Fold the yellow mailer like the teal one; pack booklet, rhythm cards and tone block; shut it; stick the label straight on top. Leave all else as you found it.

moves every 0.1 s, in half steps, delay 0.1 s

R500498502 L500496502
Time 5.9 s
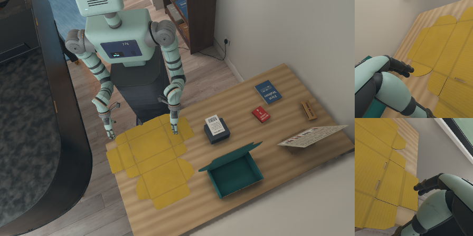C566 R374781351500600500503500400081t513490603i518589604m503590605e355776434 L466769351500600500497500600080t513510603i518411604m503410605e471774428

Lm500501500
L498498502i498500500m500516499
R498496502 Li496500500m500537488
Li496500500m501548468
Li497500500m502537463
Lm502518471
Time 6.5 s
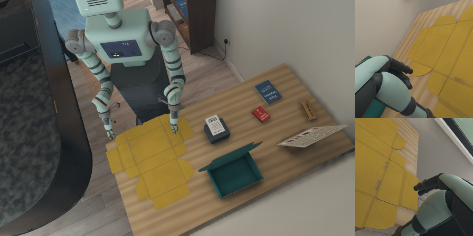C566 R374781351500600500503500400081t513490603i518589604m503590605e355776434 L466769351500600500497500600065t513510603i514411604m504454586e470774428

Lm501505487
Lm500502494
Lm500500496
Rm500499500
Ri498500500m500484499
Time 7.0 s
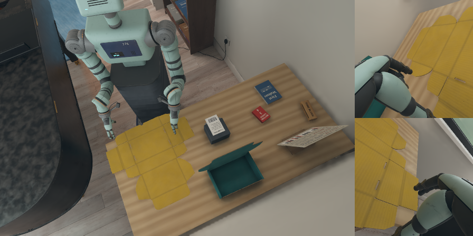C566 R374781351500600500503500400081t513490603i518589604m503590605e355776434 L466769351500600500497500600060t513511603i513411604m505464564e470774428

Ri496500500m500463488
Ri496500500m501452468
Ri497500500m502463463
Rm502482471
Rm501495487
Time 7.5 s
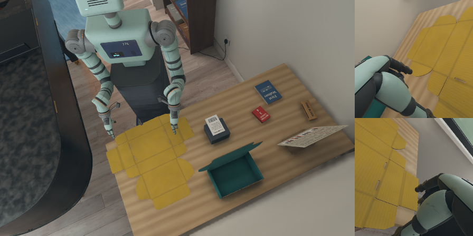C566 R374781351500600500503500400062t513490603i514589604m505539573e355776434 L466769351500600500497500600061t513511603i513411604m505463563e470774428

Rm500498494
Rm500500496
R512474497500492500500t500503501i500497501e497496478
R531436489500482500500t500514503i500487503m500500497e497486444
R543414484500476500500t500504501i500496501m500500499e500476420
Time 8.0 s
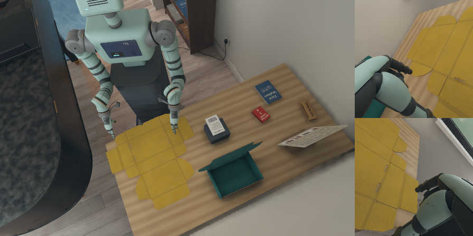C566 R376777351500600500507500400059t513491604i513587604m505537563e354776432 L466769351500600500497500600061t513511603i513411604m505463563e470774428

R545408482500474500500t500499500i500501500e504468414
R547410482500472498500e506460414
R547414482500472498500e506454416
R551422480500472500500e496450418
R557434477500468500500e478444415
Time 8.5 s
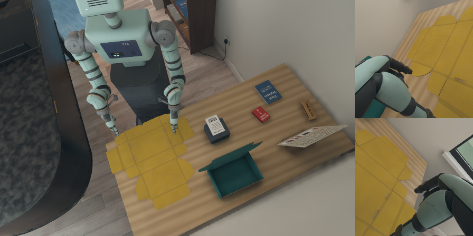C566 R390754345500600500532500405057t513492604i513586605m505537562e356766409 L466769351500600500497500600061t513511603i513411604m505463563e470774428

R561446473500464498500e462436416
R564456469500464498500e458430420
R568460469500464498500e463422426
R568458469500464496500e475416435
R570452469498464496500e491408441
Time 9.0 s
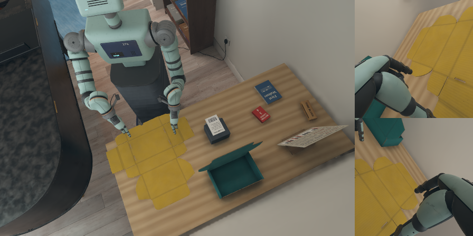C566 R408741336499600501562501421057t513492604i513586605m505537562e348747387 L466769351500600500497500600061t513511603i513411604m505463563e470774428

R572448469498464496500e504402448
R572442469500466498500e518396457
R571436471500466498500e532390465
R561442475498470496500e533406480
R547456480498478496500e532428492
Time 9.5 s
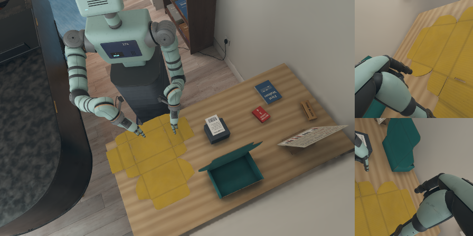C566 R427726328498600501584502445057t513492604i513586605m505537562e352718373 L466769351500600500497500600061t513511603i513411604m505463563e470774428

R529472489498486496500e524456497
R510488496
hold
hold
hold
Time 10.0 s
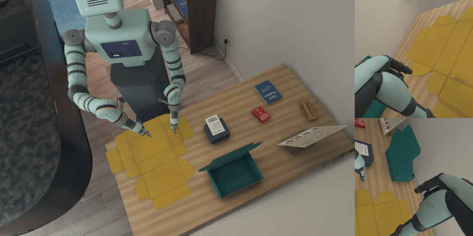C566 R433721325500600500588500453057t513492604i513586605m505537562e357708372 L466769351500600500497500600061t513511603i513411604m505463563e471774428

hold
R498494504
R496494506
hold
hold
hold
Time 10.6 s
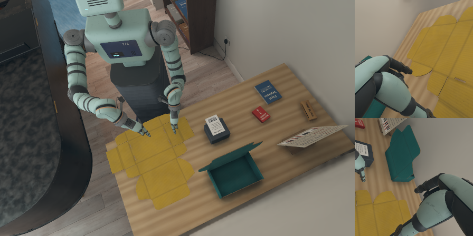C566 R432721326500600500588500453057t513492604i513586605m505537562e356708372 L466769351500600500497500600061t513511603i513411604m505463563e471774428

R498496502 B498500505
B492500518
B485499535
B479498550
B474498560
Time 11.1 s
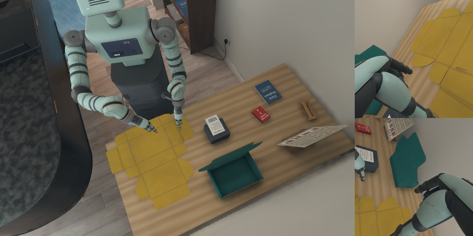C566 R442721332500600500591500459057t513492604i513586605m505537562e361708373 L474769360500600500490500599061t513511603i513411604m505463563e472774436

B471498564
B472497563
B475497558
B480498548
B486499532
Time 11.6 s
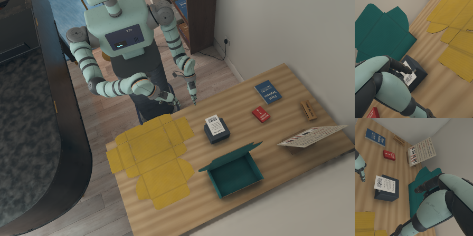C566 R468720361500600500598500481057t513492604i513586605m505537562e379708380 L492768396500600500467500595061t513511603i513411604m505463563e473774467

B494500515
hold
hold
hold
hold
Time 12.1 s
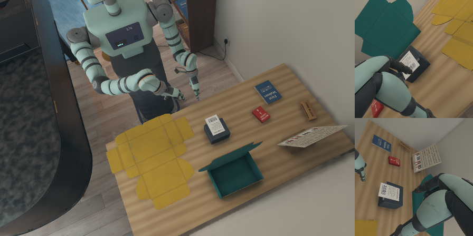C566 R472721365500600500599500486057t513492604i513586605m505537562e384708383 L495769401500600500463500593061t513511603i513411604m505463563e473774475

hold
hold
hold
hold
hold
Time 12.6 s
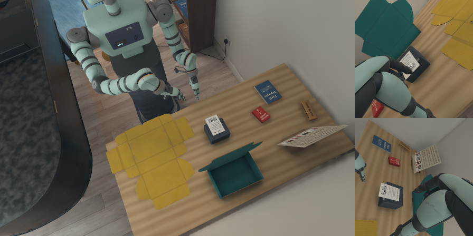C566 R472721365500600500599500486057t513492604i513586605m505537562e384708383 L495769401500600500463500593061t513511603i513411604m505463563e472774475

hold
R496504502e500506498 L498504502e496508496
R496522502e498520492 L498520502e486524491
R498540500e499536488 L498538502e482540489
R498548498502500500500e497544484 L498548500502500500500e482548491
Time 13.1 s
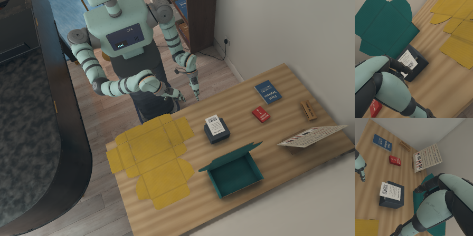C566 R472725365500600500599500486057t513492604i513586605m505537562e384710382 L495772401500600500463500593061t513511603i513411604m505463563e471776475

R498546500e497544484 L498548498e482548489
R498540502e497540484 L498538500e483546487
R498532502e499536484 L496532502e481544483
R496530504e499534482 L498532504e479544481
R496526504e497530480 L498528504e471542473
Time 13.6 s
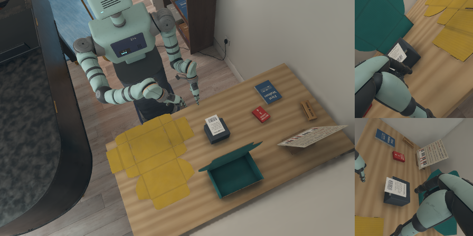C566 R472738365500600501599500486057t513492604i513586605m505537562e382722378 L495785401500600501464499593061t513511603i513411604m505463563e466789472

R496514504498500500500e497520482 L498514502498500500500e464534460
R496498504e498502490 L498498500e472514467
Re498496498 Le487500485
hold
hold
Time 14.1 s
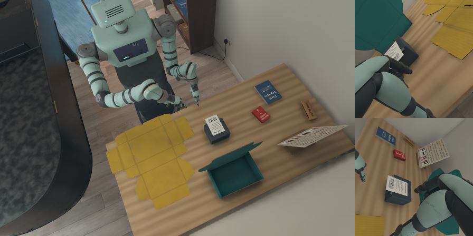C566 R471740365500600500599500486057t513492604i513586605m505537562e381725374 L495788401499600500464500593061t513511603i513411604m505463563e458796464

hold
R468466502500498500500 L459506484498500498500t500496501i500504501e515508525
R436432505500494500500 L415514468496498498500t500492501i499509500e528512541
R424418508500492500500 L398514465494498498500t500489496i500512495e536508536
R422418508500494500500 L397514467494500498500t500487490i500514488e541502518
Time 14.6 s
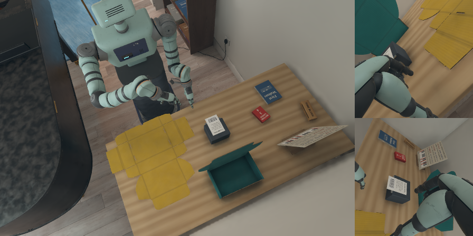C566 R463731366500600500599500488057t513492604i513586605m505537562e376722371 L483790397501600498462502593052t513505604i513418605m505463563e461797469

R422436506502494500500 L400518465494500500500t500488487i500511487e542496500
R420464504502492500500 L400518465494498500500t500491491i500504495e539490482
R414498502502492502500 L400518465t500494498i500504499m500500499e534484468
R406526502502492502500 L400518463496500500500t500500499i500501499e526480453
R404542501500492500500 L400516465494500500500t500498499i500502499e519478443
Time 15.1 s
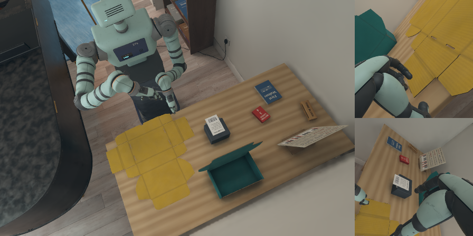C566 R441722367501600500600499495057t513492604i513586605m505537562e359718367 L456795386504600494461507592030t513490593i513431594m505463562e470796468

R404550499500492502500 L400514465494500500500t500491498i501508498m500500498e507476438
R404552499502492502500 L402514465494498500500t500500498i500499499m500500501e479478441
R406552502502492502500 L404516465494498500500t500496499i500504498m500501500e456482450
R406554504500492502500 L401516467494500500500t500504499i499496499m500500501e444484453
R408554502500492502500 L400514465494500500500e451474446
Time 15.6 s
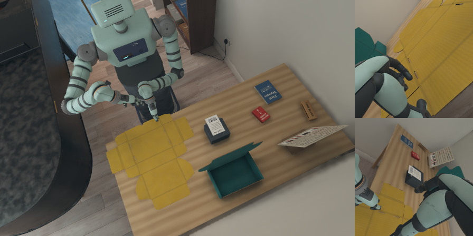C566 R415737367501600500600499502057t513492604i513586605m505537562e333731368 L429801376506599489460512591024t513486591i513435591m505464562e467790453

R414554498502492502500 L400514465494500500500e461458432
R428556491502492502500 L405514467494500500500e465448428
R459562478500492502500 L425510474496500500500i500499500e469452440
R492568464500492502500 L449506482498500500500e474462457
R520572453500494502500 L474502491498500502500e487476475
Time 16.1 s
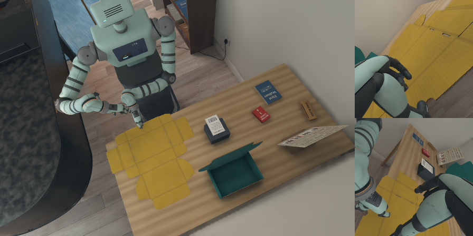C566 R397753362501600500600499509057t513492604i513586605m505537562e315744378 L405805367508599485460517590029t513489591i513432591m505463562e455780437

R537574444500494502500 L494498500
R543574442498494500500
R543574442498494500500
R541574440498494500500
R541574440498494500500
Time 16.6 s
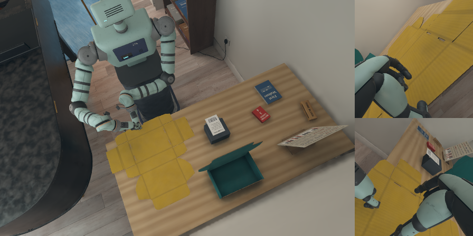C566 R407775346500600501599500516057t513492604i513586605m505537562e327756378 L403805366507598484460517590029t513489591i513432591m505463562e453777434

R543574440496494500500
R545574438496494500500
R545574440498494500500
R543572442498494500500
R534558454496496500500 L500498502
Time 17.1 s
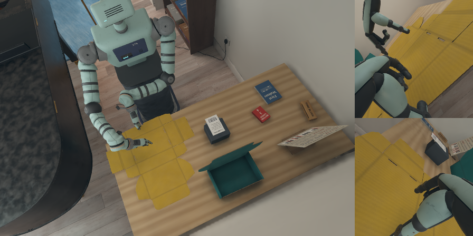C566 R419799327501600502597499523057t513492604i513586605m505537562e354758376 L403805366507599484460517590029t513489591i513432591m505463562e453777434

R523538469496496502500
R513516485
hold
hold
R500496504
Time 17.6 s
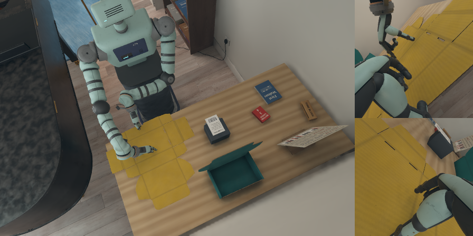C566 R422804322500600501597500525057t513492604i513586605m505537562e363754375 L403805366507599484460517590029t513489591i513432591m505463562e453777434

hold
hold
R502494504 L502494502
R504494506 L502494504
L502496504
hold
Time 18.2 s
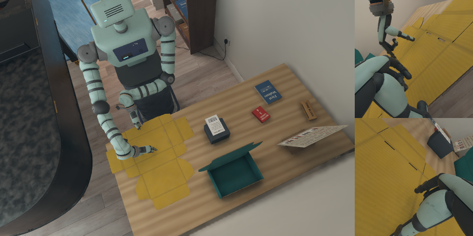C566 R423804322500600501597500525057t513492604i513586605m505537562e363754375 L403805366507599484460517590029t513489591i513432591m505463562e453777434

hold
R496512502 L500508500e507490488
R494528500498500500500 L498522496e511482480
R496530502 L500528496e513480479
R500524504 L502528500e513482481
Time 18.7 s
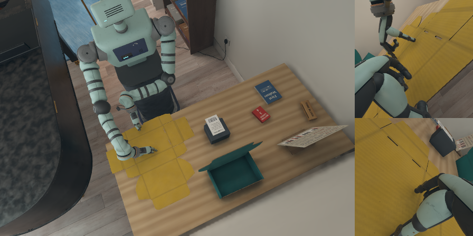C566 R422809322500600500597500525057t513492604i513586605m505537562e364754376 L403809366508598484460517590029t513489591i513432591m505463562e454776433

R500514504 L504516498e511482482
Ri499500500 L506504490e509482482
Rt500502501 L507500486e507482484
L507498486e507484484
L506492490e507484486
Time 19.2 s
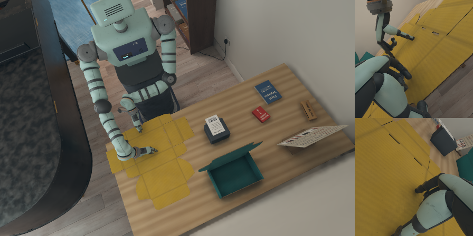C566 R422810322501600500597500525058t513491604i513586605m505537562e366753376 L404812364508598484460517590029t513489591i513432591m505463562e457771428

Rt500503501 L504490494e507486488
L504488496e505484488
L504484496e505484488
Rt501504501 L504480494t499498499e507484486
L504476492e507482484
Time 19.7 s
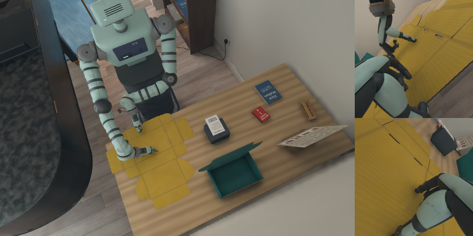C566 R422810322500600499597500525058t512491604i513587605m505537562e366753376 L404810363507598484460517590031t513491592i513432591m505463562e458767425

L504472490t499497498e507476482
L507466488e507474484
Rt502505501 L511460480t500496498
Rt502506502 L516454469
Ri502500500 L522456457t500495497
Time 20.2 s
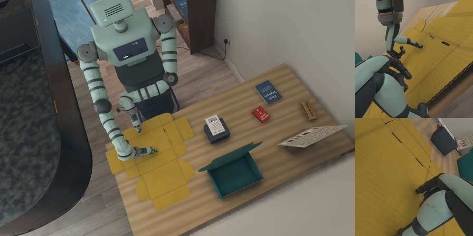C566 R422810322500600499597501525059t510491603i511587604m505537562e367753376 L406800359507599484460517590031t512491591i513432591m505463562e460760420

Rt505506502i503499501 L526462449498498500500
L527476447486500493500
Rt505506502 L527494445475500489500e501478488
Rt506506502i503499501 L527508447469498486500e496484492
L524510453467500484500t501501499
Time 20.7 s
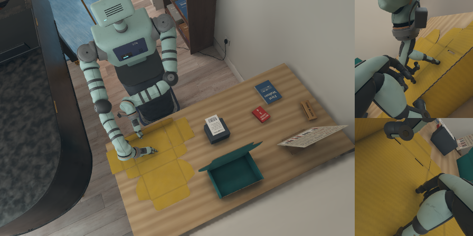C566 R422810322500600499597500525058t511491604i512587604m505537562e366753376 L412795346513595473460530587026t512486590i513432591m505463562e461755417

Rt506506502i503498501 L520514463467500484500
Rt506506502 L513516473471500487500t501503500
Rt506506502i503498501 L509516482480502493500t500504500
Rt506506502 L507512488490502498500
L504508494496500498500t501504500
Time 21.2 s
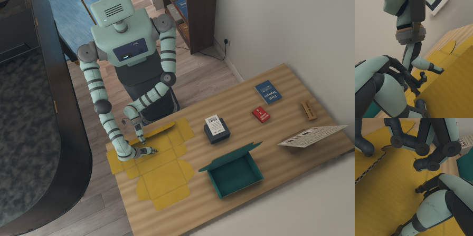C566 R422810321500600499597500525058t512492604i512587604m505537562e366753376 L416799337522585451465553577027t513487590i513432591m505463562e458755417

Rt506506502 L502502502500500500500t501504500
R498512508i503497501 L495490516508500504500
Rt507506502 L489478529516500507500t501504500
L484476539518500509500t500503500e514500501
L482480543518500509500e510502502
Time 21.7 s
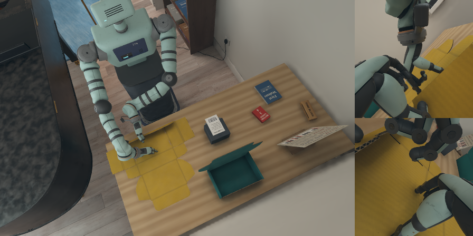C566 R422810321500600499597500525057t512492604i513586605m505537562e366753376 L414796341519588457464547581030t514490591i513432591m505463562e460755418

L484490539516500507500e504508504
Rt507507502 L486498533512500505500t500500499e502512504
L489500525510500502500t500499499
L495494522506500502500
L515470525502502502500t500499499
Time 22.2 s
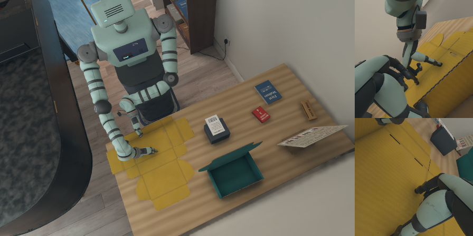C566 R422810321500600499597500525057t513491604i513586605m505537562e366754376 L410795350515594468462535585031t513491591i513432591m505463562e461757419

Ri502499500 L539452532502506500500t500499500
Rt506508502 L562458541500510500500
L584472546500514500500
L596488547500516500500
Rt507508502i502500500 L598498547500518500500e620484548
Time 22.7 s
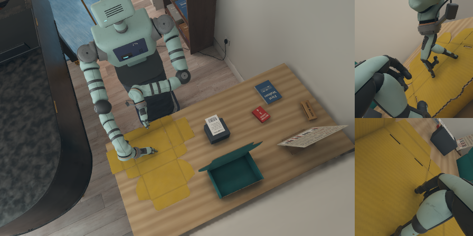C566 R422810321500600499597500525057t513491604i513586605m505537562e366754376 L425786360511594467469535589029t513490591i513432591m505463562e479760423

L598504549500518498500e619472556
L596508547502516498500e611466563
Rt506509502 L578508538502514500500e585468558
Ri502500499 L555506527502510500500e560474547
Ri502501499 L527502515e529484523
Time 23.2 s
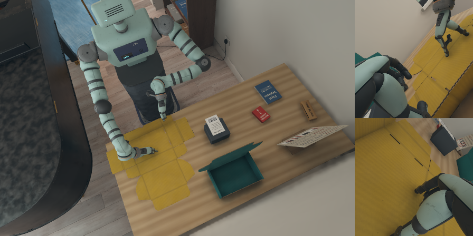C566 R422810322500600499597500525057t513491604i513586605m505537562e366754376 L449788372506594466483535592029t513490591i513432591m505463562e509753439

Ri502501499
Ri502502499 L500498500
Rt506509503i502502499 L500498500500500500500
Ri502502499 L500498500
Ri502503499
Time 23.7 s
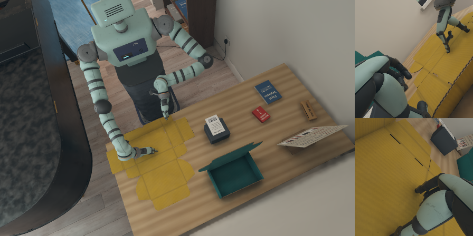C566 R422810322500600499597500525057t513492604i513586605m505537562e366753376 L451788373506594466484534593029t513490591i513432591m505463562e512751442

Rt506509502i502503498 Le496522510
Ri502503498 Le489546521
Ri502503498 Le485552523
Ri502503498 L500500500e489536516
Ri502504498 Le496514506
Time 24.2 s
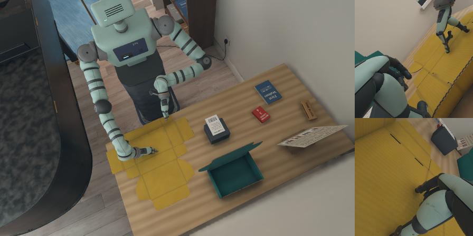C566 R422810322500600499597501525057t513492604i513587604m505537562e366753376 L451788373505594466484534593029t513490591i513432591m505463562e510759446

hold
hold
Rt505509502i501504498 L489500516
L481508527
L487542519
